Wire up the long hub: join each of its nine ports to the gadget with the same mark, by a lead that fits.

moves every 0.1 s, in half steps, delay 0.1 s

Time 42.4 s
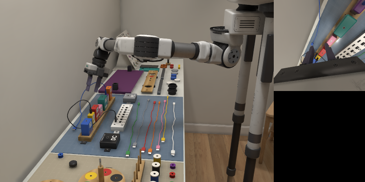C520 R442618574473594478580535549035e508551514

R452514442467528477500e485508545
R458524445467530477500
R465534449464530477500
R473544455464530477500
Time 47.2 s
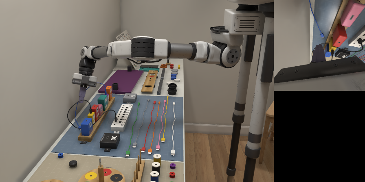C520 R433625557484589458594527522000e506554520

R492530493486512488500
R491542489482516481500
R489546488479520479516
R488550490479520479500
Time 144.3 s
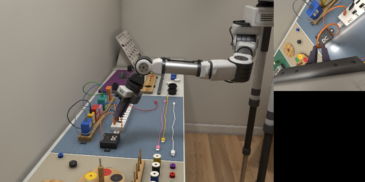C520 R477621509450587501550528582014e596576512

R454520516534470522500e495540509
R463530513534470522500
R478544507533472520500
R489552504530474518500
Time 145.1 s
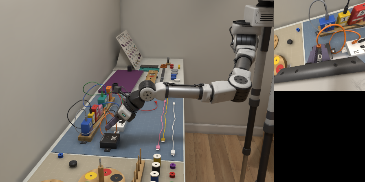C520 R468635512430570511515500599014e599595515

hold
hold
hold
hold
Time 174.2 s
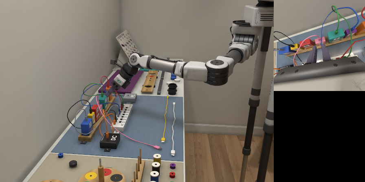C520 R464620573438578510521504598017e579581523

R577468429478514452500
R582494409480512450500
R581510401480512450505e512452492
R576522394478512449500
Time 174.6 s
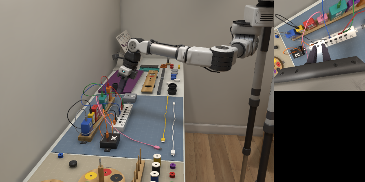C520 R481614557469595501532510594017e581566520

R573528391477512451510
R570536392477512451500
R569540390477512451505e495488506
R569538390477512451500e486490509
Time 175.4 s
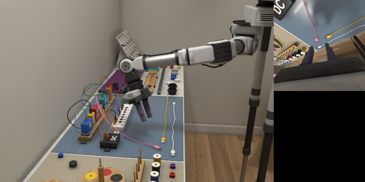C520 R511629512535589470555506583038e579559521

R536554444482510463500
R520556467485508471500
R510550485490506478500
R504530495
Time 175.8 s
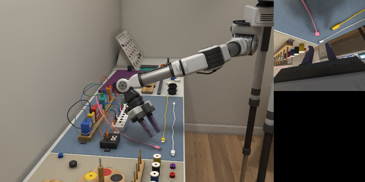C520 R518639502554573458561501579038e573567526

R501510498497502497500
hold
R500500500500500500500
hold
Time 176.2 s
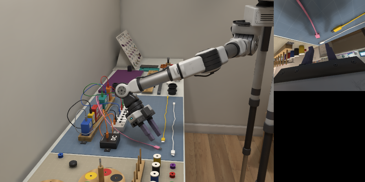C520 R518642501555571456562500579038e571570528

R500504500500500500484
R500516500
R500528500
R500532500
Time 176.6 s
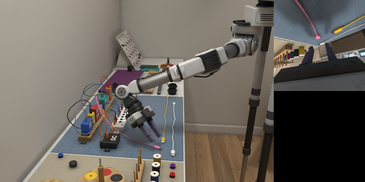C520 R518644501555571456562500579038e571571528

R500530500500498500500
R500528500
R500522500
R500518500e496506505
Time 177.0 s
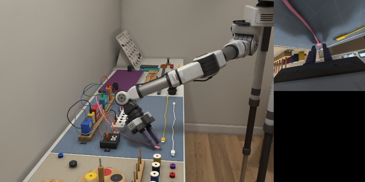C520 R518650501556571457561500579022e569575529

R500516500e496506505
R500510500e497500503
R500506500e499498502
Re500502500
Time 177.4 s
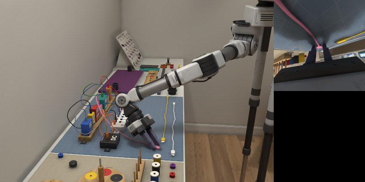C520 R519652501556571457561500579022e569576530

R500506500501500498478
hold
hold
hold
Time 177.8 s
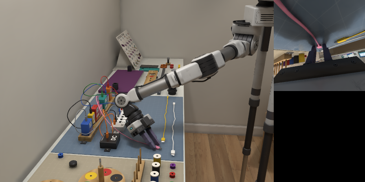C520 R518652501557570457561500579022e568576531

hold
R502506501502500501500
hold
hold
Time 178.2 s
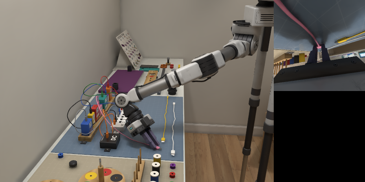C520 R518652501556570456561500579014e568576531

R499484507506498508500
R495458512510496516500
R490424515513492527500
R483408525517490536500
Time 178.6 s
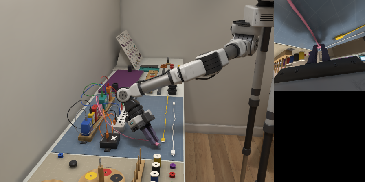C520 R517646503551577461560502580014e572572527

R472414542519488543500e554440459
R462432559520486544500
R452454577522486545500
R446470586522486548500
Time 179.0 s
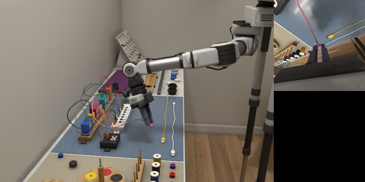C520 R511630513526593476550508586014e583561519

R444478589522488548500
R443478590522488548500e527514484
R441478592522488548500e522520487
R441478592522486548500e520526489
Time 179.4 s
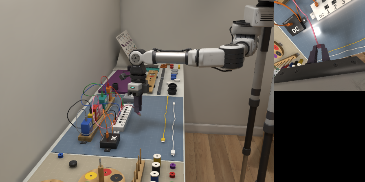C520 R498624532493599491538511592014e589563515

R439484588523486549500
R436490582522488548500
R432506576522488548500e504556501
R431524567520488547500e503568505
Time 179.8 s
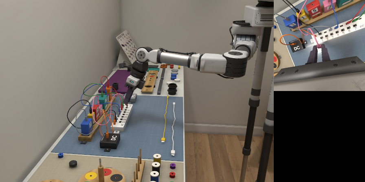C520 R485621550459591504526508596014e592570513

R449546546519490543500e515580505
R469560526515492534500e526584504
R486562509512492529500e534580503
R497554503509494521500
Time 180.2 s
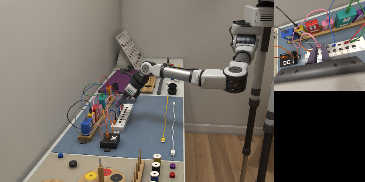C520 R475632559433573510516501599014e596590515

R503532500504498511500
hold
R498502499500500500500
hold
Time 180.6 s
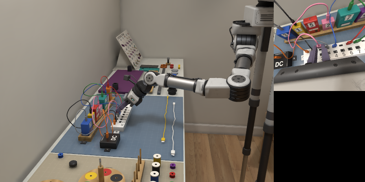C520 R475636559429570511515500599014e599595515

R500502500
R501512498
R501522498501498498500
R500524497
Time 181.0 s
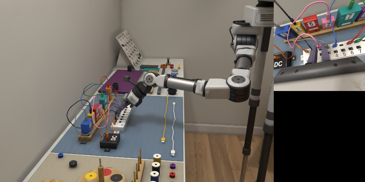C520 R475638559429570511515500599014e599595515

R500522500
R500520500
R500518500
R500520500
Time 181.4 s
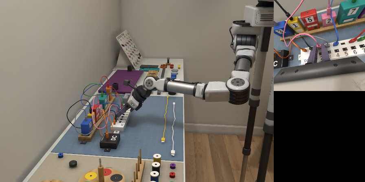C520 R475643559429570511514499599014e599598516

R500524500500500497500
R498532499
R498538499500500494500
R500538500
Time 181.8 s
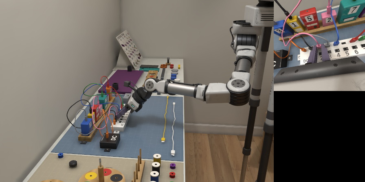C520 R475644558428569511515499599014e600600517

R500528500
R500516500e493490499
R501504498500500494500e494486498
R501502498e497490497
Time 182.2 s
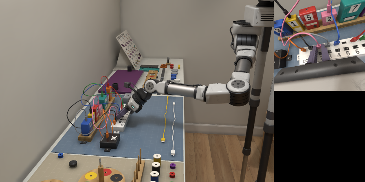C520 R475645559429569511515499599014e600600517

Re496494499
hold
hold
R501502498500498497510
R501502498500498497503
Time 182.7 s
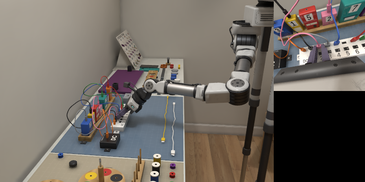C520 R475645559429570511515499599014e600599517

hold
R500500500500500500500
hold
hold
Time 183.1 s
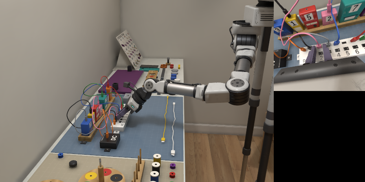C520 R475645559429570511514499599023e599599517

hold
hold
hold
R514486499
R530472497501500498500
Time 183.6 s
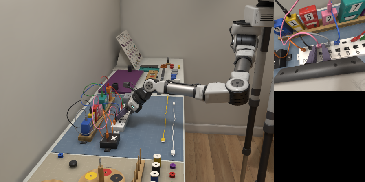C520 R475645558429570511514499599017e599599517

R542456494505496494500
R551448499508490488500
R560444513514482478500e516464482
R567444527521474470503e502460486
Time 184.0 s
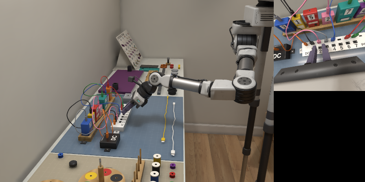C520 R483637558432573511511495599017e605596513

R567462548525470466500e485470495
R564484566526470464504e475486505
R561498579527470463500e465496512
R558506585527470463504e461506517
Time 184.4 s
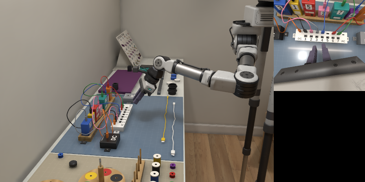C520 R497628567448584512487479597019e603590512

R557508587526470464500e459510520
R557510587526470464500e462518523
R557508587526470464500e463520524
R557506587526470464503e468524525
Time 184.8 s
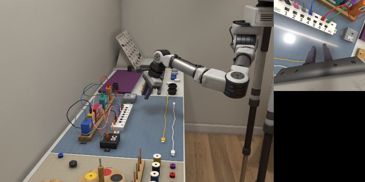C520 R510629586467592520459467585023e595592516

R559506588526470464500e471528528
R557506590526470464500e475534529
R556504588526470464500e478536528
R556504588526470464504e484540528
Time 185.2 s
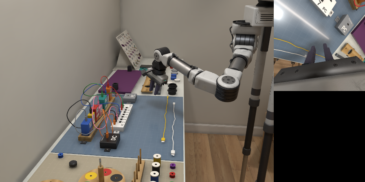C520 R522631605486593533433467567026e589598521

R556504588526470464500e489544531
R554502587526470464500e497550531
R553504586526470464500e502554531
R550510583527470465500e511558530
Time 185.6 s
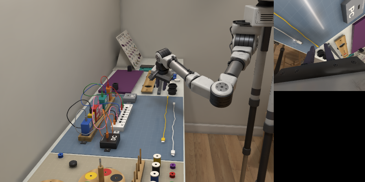C520 R533631623501587549413477543030e587607528

R543522569526472467500
R532534552523474470503
R521542531518480476500
R511542515513486482500
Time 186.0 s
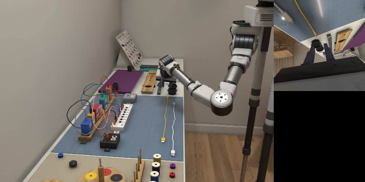C520 R542636639509575565402493521030e591620534

R505526504506492490500
hold
hold
R500500500
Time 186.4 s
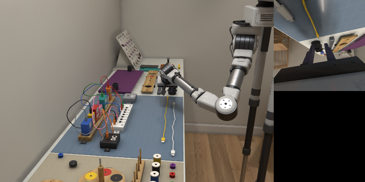C520 R544642640510570570401501514033e597626536

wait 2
R500514500499500502481
R498530499
R498536499
R500534500500498500500
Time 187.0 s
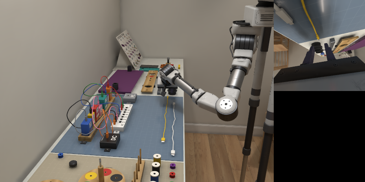C520 R544645640510571570401500514033e598627536

R500528500
R500522500
R499520502e501498498
R500518500e501498498
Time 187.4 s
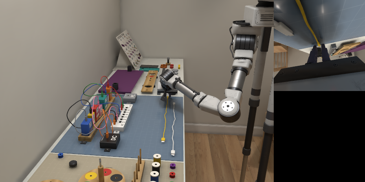C520 R544651641509571570401500513014e601629537

R500510500
hold
R500508500497500500486
hold
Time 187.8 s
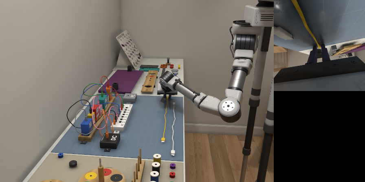C520 R544652641509570570401500513014e601629537

hold
hold
hold
hold
hold
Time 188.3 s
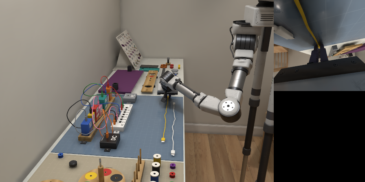C520 R544652641510571570401500514007e601629537

hold
R492486493495504506500
R488462487492508512500
R487432478487514518500
R484414470483520522500
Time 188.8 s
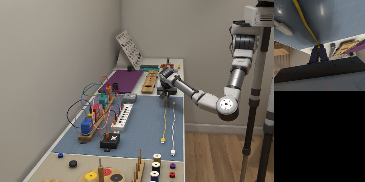C520 R542647639508574567402495518007e598626535

R469414457479524527500
R451428444478528531500e447416473
R436448431477530533500e460418473
R425468424477530533500e473430476
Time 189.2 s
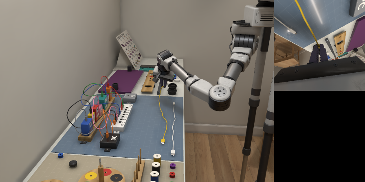C520 R533629626502586551411478541007e585607529

R419478419477528533500e482440481
R416480419475528534500e486446483
R416480419474528533500e490450484
R418480421474528533500e493454486
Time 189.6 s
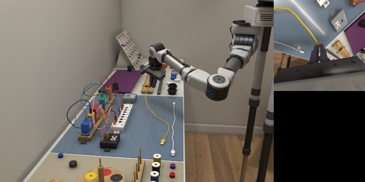C520 R518625611491592537427468560007e582597526

R416480419475528534500e500458484
R416478419475530534500e502462486
R415478421475530534500e503466487
R417476422475528534500e505470488
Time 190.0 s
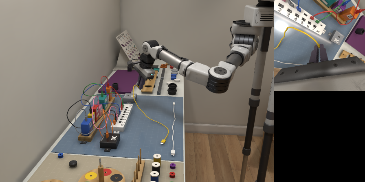C520 R500620594475594524450466580007e581588523

R417476422475528534500e508474488
R417476422474528536500e505478491
R414480425474530536500e507486492
R411482428475530534500e504492495
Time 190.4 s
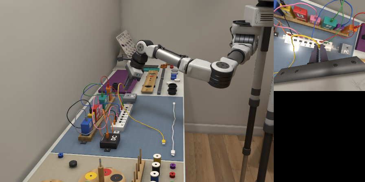C520 R482615577456589514477474594007e582582521

R406488434475528534500e495498503
R404498443475528534500e491506508
R410510454477528533500e487514512
R422524464481524528500e488522514
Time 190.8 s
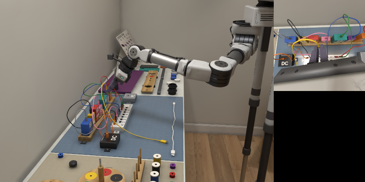C520 R460614562436576510505491599007e580582522

R448536481486518522500
R476542495491512516500
R493530502
hold
